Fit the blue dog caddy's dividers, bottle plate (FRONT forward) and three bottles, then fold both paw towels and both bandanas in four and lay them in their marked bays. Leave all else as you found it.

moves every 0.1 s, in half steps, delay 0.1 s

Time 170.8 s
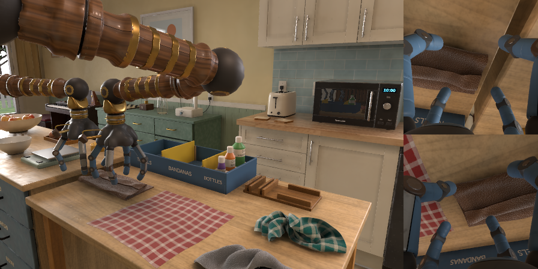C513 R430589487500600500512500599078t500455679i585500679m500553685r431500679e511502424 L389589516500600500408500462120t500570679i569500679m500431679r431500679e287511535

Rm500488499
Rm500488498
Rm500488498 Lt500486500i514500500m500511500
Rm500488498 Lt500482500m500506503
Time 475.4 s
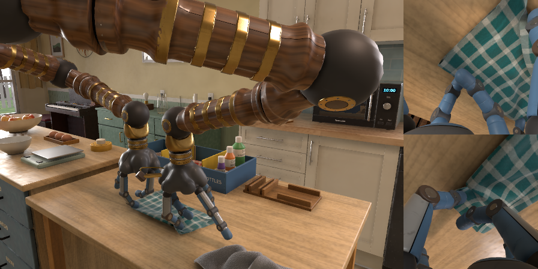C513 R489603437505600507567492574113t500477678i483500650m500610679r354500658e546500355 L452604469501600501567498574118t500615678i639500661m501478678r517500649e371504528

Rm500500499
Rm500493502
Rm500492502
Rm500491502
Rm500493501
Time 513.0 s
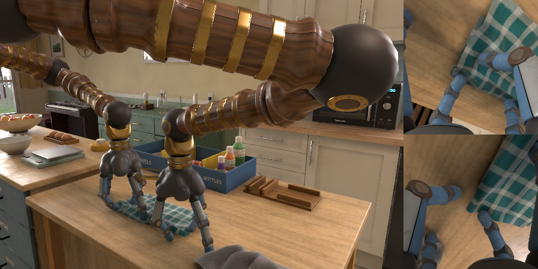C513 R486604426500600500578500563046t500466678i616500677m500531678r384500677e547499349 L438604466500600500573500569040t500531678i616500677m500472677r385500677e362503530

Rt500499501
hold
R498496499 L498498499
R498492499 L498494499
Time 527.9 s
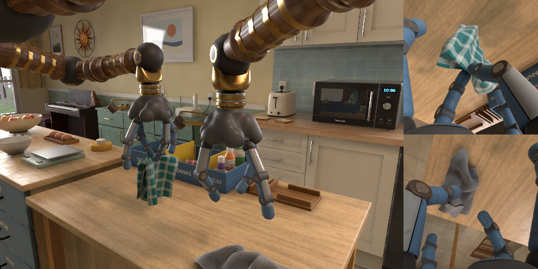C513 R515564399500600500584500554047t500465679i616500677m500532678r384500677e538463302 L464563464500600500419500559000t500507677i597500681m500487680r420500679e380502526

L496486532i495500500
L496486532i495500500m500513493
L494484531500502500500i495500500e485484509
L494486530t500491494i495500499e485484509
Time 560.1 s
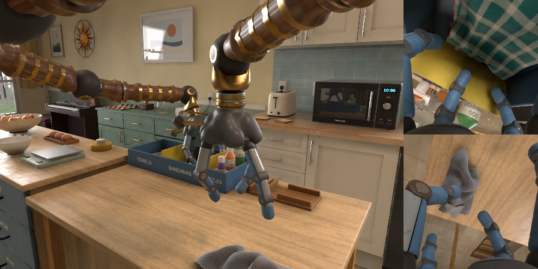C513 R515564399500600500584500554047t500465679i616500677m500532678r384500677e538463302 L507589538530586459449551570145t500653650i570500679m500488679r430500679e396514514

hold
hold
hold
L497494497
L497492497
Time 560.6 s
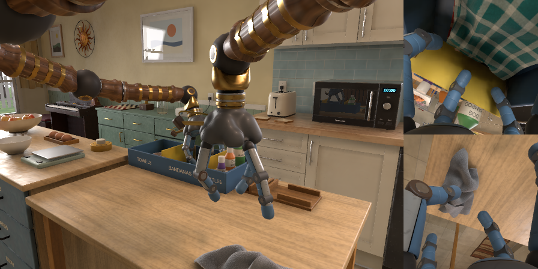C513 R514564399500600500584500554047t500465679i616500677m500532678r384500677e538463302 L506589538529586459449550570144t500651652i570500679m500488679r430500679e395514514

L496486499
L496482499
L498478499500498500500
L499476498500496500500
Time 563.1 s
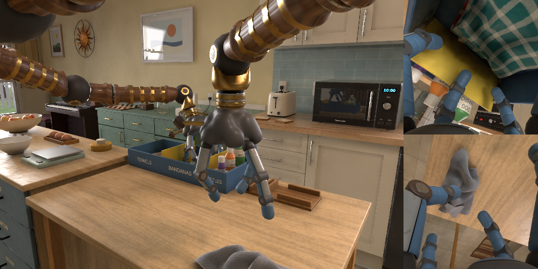C513 R514564399500600500584500554047t500465679i616500677m500532678r384500677e538463302 L509589536539586468432550554143t500651652i570500679m500488679r430500679e384519518

L499504498
L498502499
hold
L496500499
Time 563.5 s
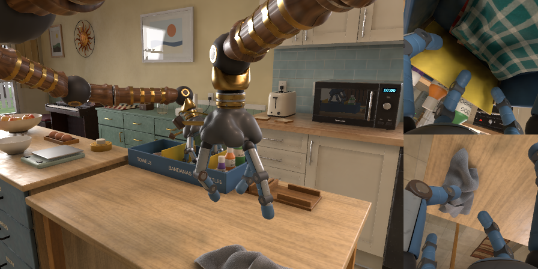C513 R514564399500600500584500554047t500465679i616500677m500532678r384500677e538463302 L509589536539587469432550554144t500651652i570500679m500488679r430500679e385519517

hold
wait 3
L498498499499502498500
L498498499499504498500
L496498499501506498500
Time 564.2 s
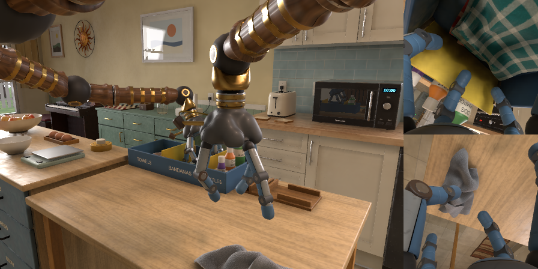C513 R514564399500600500584500554047t500465679i616500677m500532678r384500677e538463302 L509589536539587469432550554144t500651652i570500679m500488679r430500679e385519517

L496498499501508498500
L498498499499508498500
L498498499498508499500
L496500499500510500500
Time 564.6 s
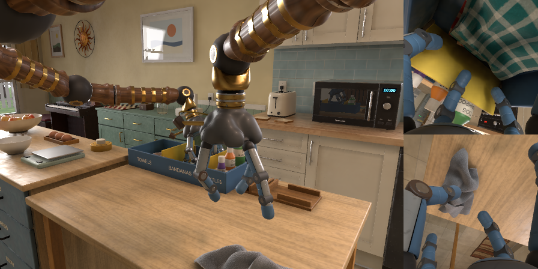C513 R514564399500600500584500554047t500465679i616500677m500532678r384500677e538463302 L509589536537587467435550558144t500651652i570500679m500488679r430500679e387518517

L496500499501510498500
L496498499499508498500
L496498499498508499500
L496498501500510500500
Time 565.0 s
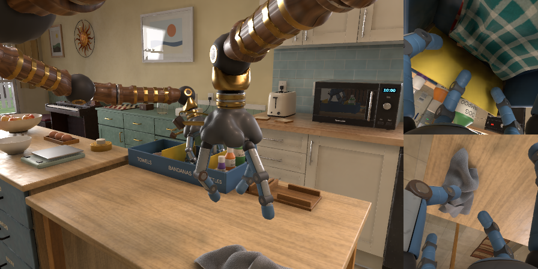C513 R514564399500600500584500554047t500465679i616500677m500532678r384500677e538463302 L508590536535587464439550562144t500651652i570500679m500488679r430500679e390517516

L498498499501508498500
L496498499501508498500
L494498498500508500500
L496498501500508500500t500499501
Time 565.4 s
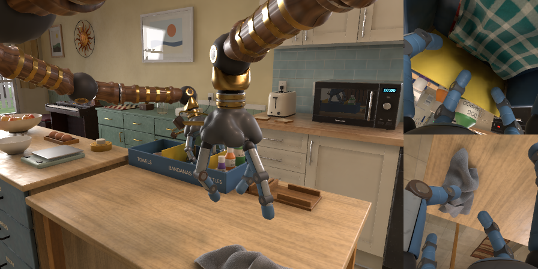C513 R514564399500600500584500554047t500465679i616500677m500532678r384500677e538463302 L508590536532587462444550566144t500651652i570500679m500488679r430500679e392516515

L498498501500510500500
L496498501500510500500
L496498501499508498500
L496498501499508498500
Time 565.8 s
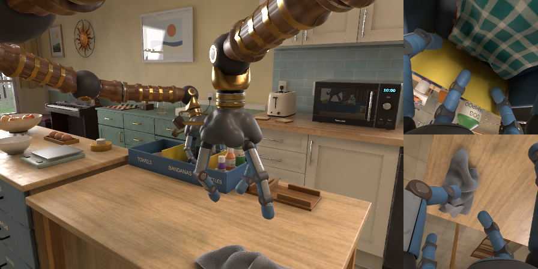C513 R515564399500600500584500554047t500465679i616500677m500532678r384500677e538463302 L508590536530587460448550569143t500651652i570500679m500488679r430500679e396515514

L494498500500508500500t500501499
L494498498500510500500
L494500498501510498500
L496498499501508498500t500501499
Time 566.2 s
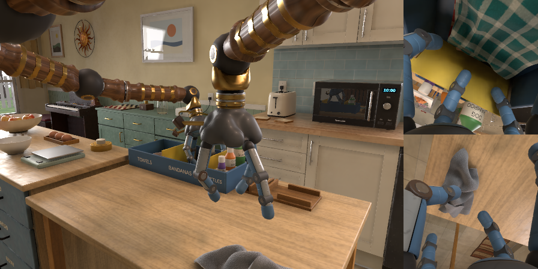C513 R514564399500600500584500554047t500465679i616500677m500532678r384500677e538463302 L508589536527587458453550573144t500652652i570500679m500488679r430500679e399513512

L494498500500506500500
L494498500500506500500
L496498499500506500500t500499501
Lt500498502
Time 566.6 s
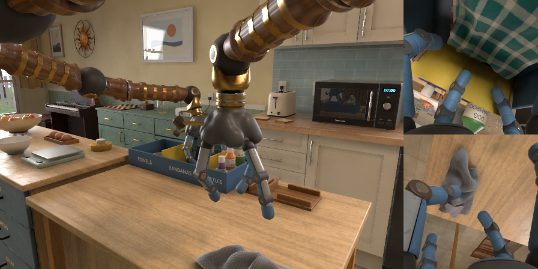C513 R514564399500600500584500554047t500465679i616500677m500532678r384500677e538463302 L507590537525587457456550575145t500652651i570500679m500488679r430500679e402512511

Lt500497503
L494498498
hold
hold
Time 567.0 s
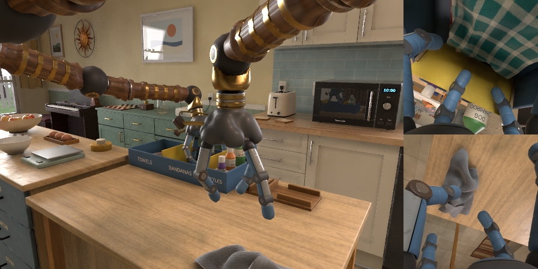C513 R514564399500600500584500554047t500465679i616500677m500532678r384500677e538463302 L507590537525587457457550575143t500650653i570500679m500488679r430500679e403511511

Lt500500499
Lt500501499
L495498497t500502498
Lt500505495
Lt500505495
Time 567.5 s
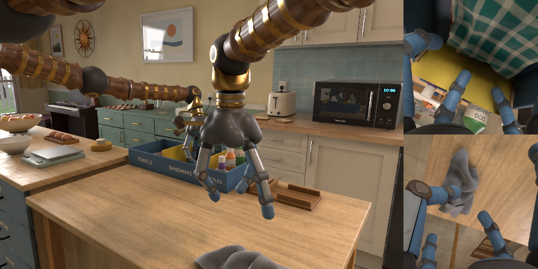C513 R514564399500600500584500554047t500465679i616500677m500532678r384500677e538463302 L507590537524587457457550575145t500652651i570500679m500488679r430500679e403511511

hold
L495496497t500500501
Lt500495505
Lt500494506
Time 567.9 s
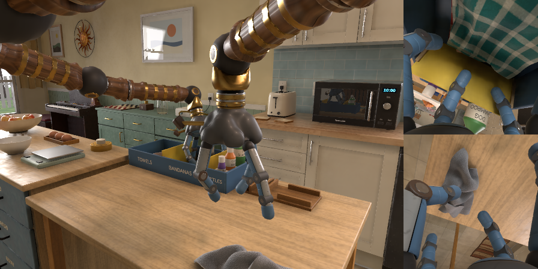C513 R514564399500600500584500554047t500465679i616500677m500532678r384500677e538463302 L507590537525587457457550575146t500653650i570500679m500488679r430500679e402511511

Lt500495504
Lt500500501
Lt500504496
Lt500506494
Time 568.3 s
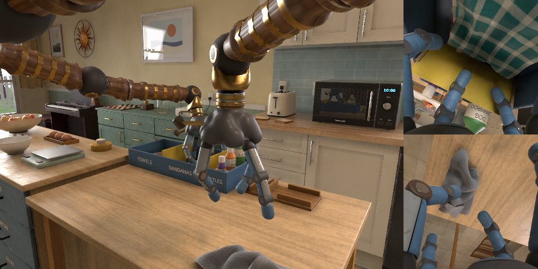C513 R514564399500600500584500554047t500465679i616500677m500532678r384500677e538463302 L507590537525587457457550575144t500652652i570500679m500488679r430500679e403511511

L494496498
L494490498t500499501
L494482498t500495504
L497476497t500495505
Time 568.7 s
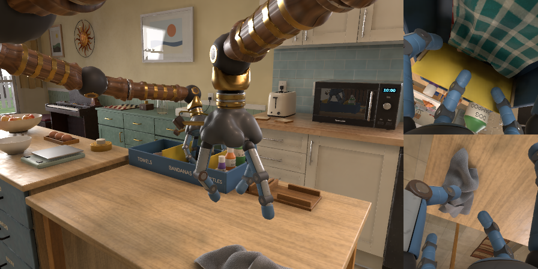C513 R514564399500600500584500554047t500465679i616500677m500532678r384500677e538463302 L507588537525587457457550575145t500653651i570500679m500488679r430500679e402511512

L497470497t500498502
L495466497e502480507
L493462496t500501499
L491458496502498501500
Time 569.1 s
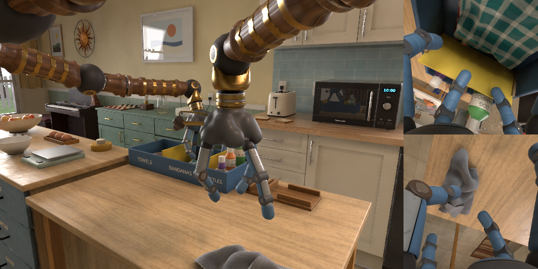C513 R514564399500600500584500554047t500465679i616500677m500532678r384500677e538463302 L507581536525587457457550575143t500651653i570500679m500488679r430500679e399508515

L487448493503496503500
L482440489507492506500
L478440480508490508500
L472446472508490508500e465480524
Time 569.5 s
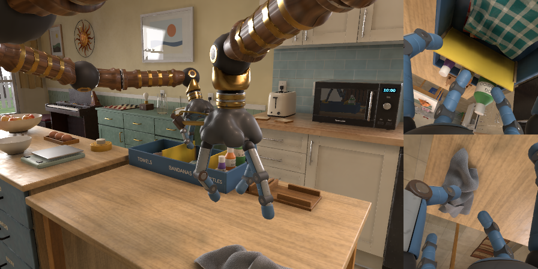C513 R514564399500600500584500554047t500465679i616500677m500532678r384500677e538463302 L505571535524589462452545575143t500651652i570500679m500488679r430500679e393507519

L464456455510492509500
L456466441510494509500
L450480429510494511500
L451488427510494511500e465498514
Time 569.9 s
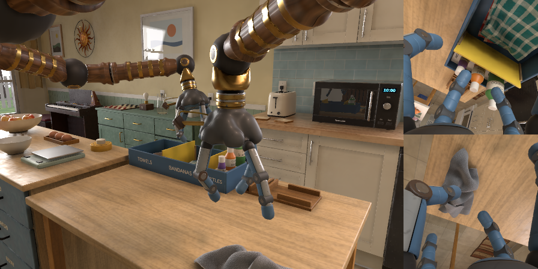C513 R514564399500600500584500554047t500465679i616500677m500532678r384500677e538463302 L495562522519594473443533575143t500651652i570500679m500488679r430500679e379505525

L452492425508494510500e470496511
L452490425508494510500e477494508
L452490425508496510500
L451490427508496510500
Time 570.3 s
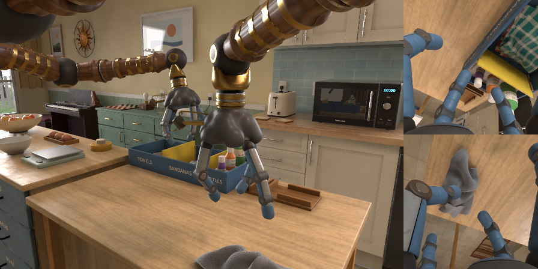C513 R514564399500600500584500554047t500465679i616500677m500532678r384500677e538463302 L486561509514597480438524574143t500651652i570500679m500488679r430500679e373504528

L453490426508494508500
L456492424510494511500e506488502
L461494421510494511500e519484499
L466494419508494508500e526490495
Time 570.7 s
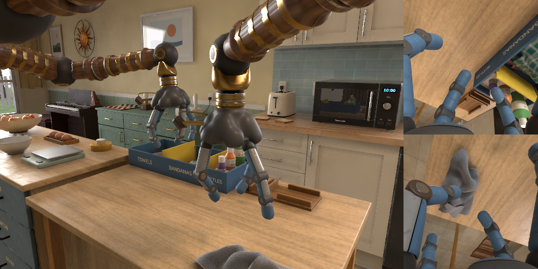C513 R514564399500600500584500554047t500465679i616500677m500532678r384500677e538463302 L475559490508599490432513572143t500651652i570500679m500488679r430500679e371502529

L471498416508494508500e533492492
L474498417508494508500
L479498424508494508500
L482500435506494508500
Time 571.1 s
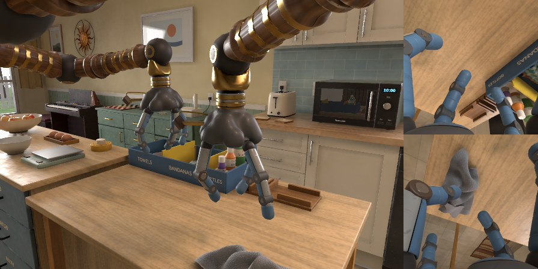C513 R514564399500600500584500554047t500465679i616500677m500532678r384500677e538463302 L471559475504600496428505569143t500651652i570500679m500488679r430500679e376500528

L485500455505496505500
L489500472
L493498488
L495498495500500500500
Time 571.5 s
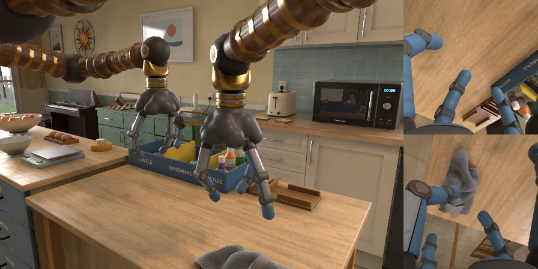C513 R514564399500600500584500554047t500465679i616500677m500532678r384500677e538463302 L468559466500600500426500567143t500651652i570500679m500488679r430500679e382500525

L498498499
hold
hold
hold
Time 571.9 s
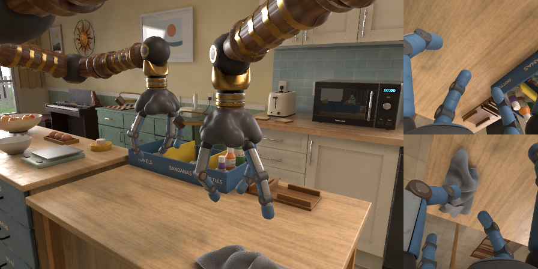C513 R514564399500600500584500554047t500465679i616500677m500532678r384500677e538463302 L468559466500600500426500567143t500651652i570500679m500488679r430500679e383500525

hold
L498500501
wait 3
Lt500480517i516500499m500493501r484500499
Lt500472521
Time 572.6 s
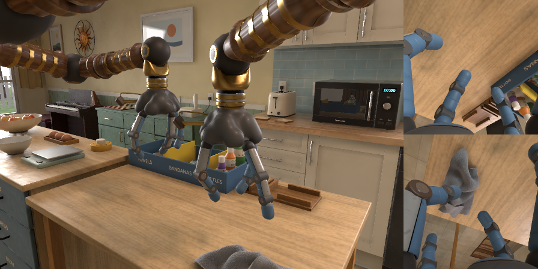C513 R514564399500600500584500554047t500465679i616500677m500532678r384500677e538463302 L468559466500600500426500567143t500650653i570500679m500488679r430500679e383500525

Lt500475518i516500499m500493501r484500499
Lt500473514i516500498m500493500r484500498
Lt500472511i516500497m500493500r484500497
Lt500471510i516500497m500493500r484500497
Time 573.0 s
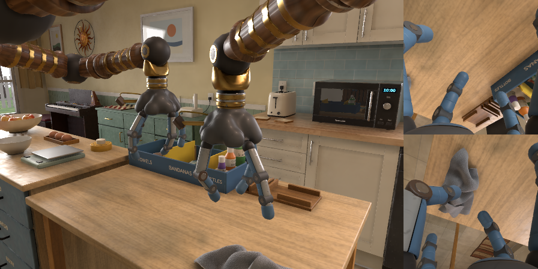C513 R514564399500600500584500554047t500465679i616500677m500532678r384500677e538463302 L468559466500600500426500567116t500615677i592500678m500480679r409500677e383500525

Lt500470507i516500496m500493500r484500496
Lt500470504i516500495m500493500r484500495
Lt500470502i515500494m500493500r485500494
Lt500470499i515500494r485500494
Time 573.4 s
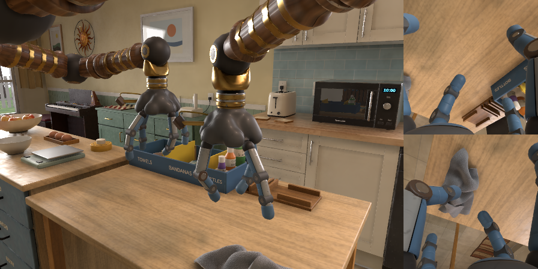C513 R514564399500600500584500554047t500465679i616500677m500532678r384500677e538463302 L468559466500600500426500567085t500576686i611500673m500471679r389500673e383500525

Lt500471497i512500495r489500495
Lt500474495i509500496r492500497
R498498499 Lt500480494i507500497r494500498
R505498503 L498500493500498500500t500488495i506500498r495500498
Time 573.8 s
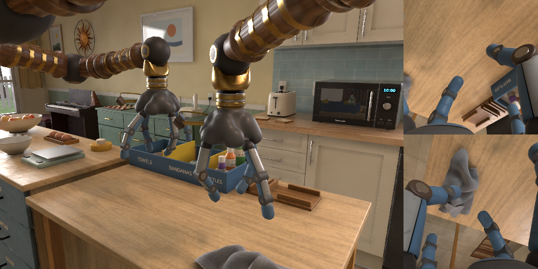C513 R514564399500600500584500554047t500465679i616500677m500532678r384500677e538463302 L468559466500600500426500567057t500544684i624500667m500468679r377500667e383500525

R514498508 L500504484500494500500i505500498r495500498
R532500513500496500500 L506508470500488500500i505500498r495500498
R549502519500494500500e508498519 L511514457500482500500i505500498r495500498e533508484
R560502524500494500500 L514518446500480500500i505500498r495500498
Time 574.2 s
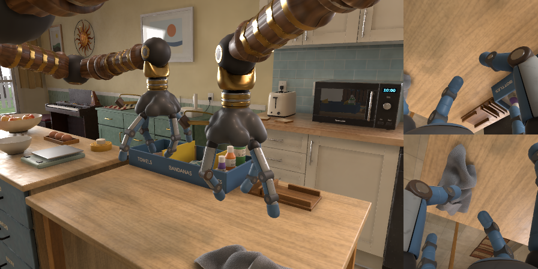C513 R520564401500600500583500556047t500465679i616500677m500532678r384500677e539463304 L470560462500600500422500562045t500532679i632500665m500468679r370500665e387502523

R568502526501494498500 L516520440500476500500i505500498r495500498
R571502527501492498500 L516520438500476500500i504500498r495500498
R571500529501492498500 L514520438500476500500r495500498
R569500529501494498500e512502532 L514520438498476499500r496500498
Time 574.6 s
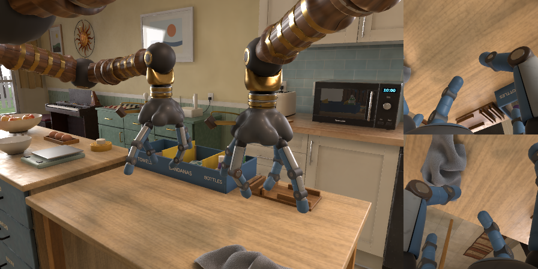C513 R536565407499600500580500560047t500465679i616500677m500532678r384500677e541465308 L474565448500600500412499547045t500532679i638500662m500468679r364500663e398506516

R569502529501492498500 L515522436498476499500r498500499
R571502529501492498500 L514520438501476498500e543518464
R569500529501494498500 L516520440501476498500e543514462
R562500525501494498500 L515518444498478499500e536516464
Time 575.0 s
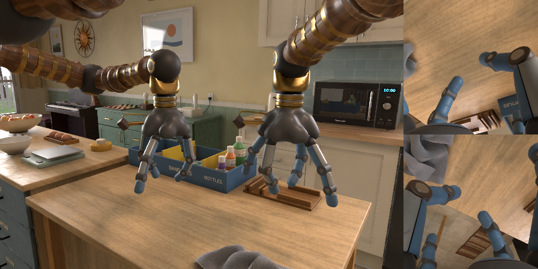C513 R552566414499600500576500565047t500465679i616500677m500532678r384500677e543466315 L478570435500600500404500530045t500532679i638500662m500468679r361500661e407510508

R552500522501494498500 L511516451498482499500
R537498516501496498500 L507510467501486498500
R520498509 L501506480501492498500
R507498504 L498500491
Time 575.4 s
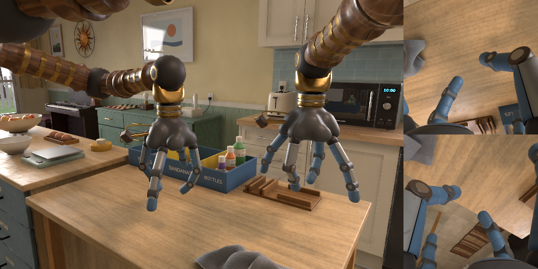C513 R563566418499600500574501568047t500465679i616500677m500532678r384500677e545467319 L481573426500600500401500517045t500532679i638500662m500468679r361500661e412513503

hold
R496498499
hold
hold
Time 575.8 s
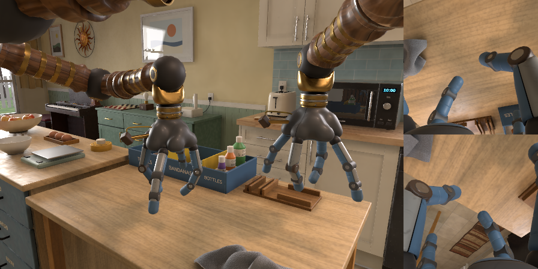C513 R564566418500600500574500568047t500465679i616500677m500532678r384500677e545468319 L481573425500600500401500516045t500532679i638500662m500468679r361500661e412513503

hold
Lt500493500m500507500
hold
Lt500494500m500507500
hold
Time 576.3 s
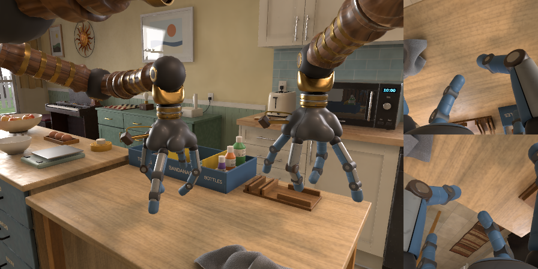C513 R564566418500600500574500567047t500465679i616500677m500532678r384500677e545468319 L481573425500600500401500517032t500526679i638500662m500474679r361500661e412513503

hold
hold
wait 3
L499500496500496500500
L502502492500492500500
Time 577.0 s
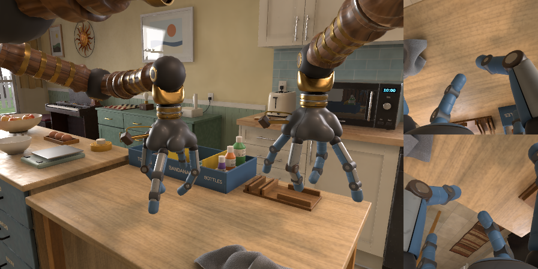C513 R564566418500600500574500567047t500465679i616500677m500532678r384500677e545468319 L481574425500600500401500515030t500525679i638500662m500475679r361500661e412513502

L506504485498486499500
L509504480498478499500
L514506477500472500500
L515508473500470500500
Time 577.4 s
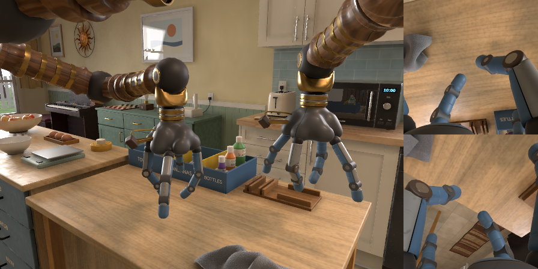C513 R564566418500600500574500567047t500465679i616500677m500532678r384500677e545468319 L484575421500600499400500500030t500525679i638500662m500475679r361500661e415516499

L516508471499470498500e519510476
L516508471499470498500
L516508471499468498500
L516508471499468498500
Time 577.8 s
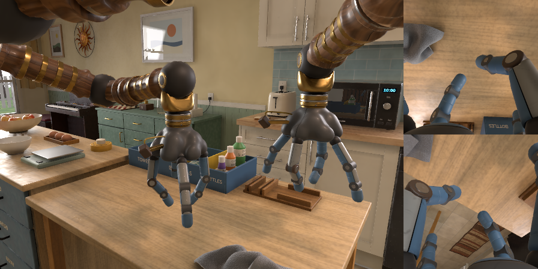C513 R564566418500600500574500567047t500465679i616500677m500532678r384500677e545468319 L488577414501600498403500476030t500525679i638500662m500475679r361500661e419519493

L516508471498470499500
L518508472498470499500
L517508474499468498500e517508474
L516508471499468498500
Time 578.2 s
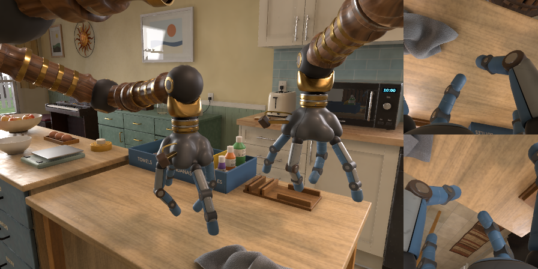C513 R564566418500600500574500567047t500465679i616500677m500532678r384500677e545468319 L493579408501600498412500453030t500525679i638500662m500475679r361500661e422522487

L516506471499470498500
L516508471499470498500
L515508473499470498500
L514508471499470498500
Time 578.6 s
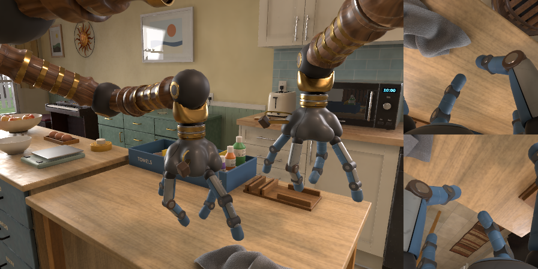C513 R564566418500600500574500567047t500465679i616500677m500532678r384500677e545468319 L497581402502600497425500434030t500525679i638500662m500475679r361500661e425525480

L515508473499468498500e516508471
L513510473498470499500e513506473
L512516478498474499500
L509522480499480498500
